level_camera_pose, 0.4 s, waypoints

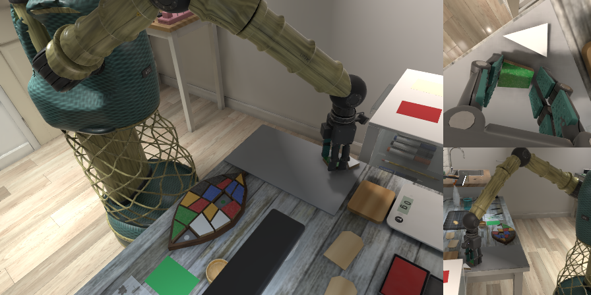R 280 634 643, 0 100 0, 3 0 -100, 52. Camera 668, -6 65 75, 100 10 0
R570658411500600500503500400052

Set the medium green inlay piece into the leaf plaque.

R570658411500600500503500400039
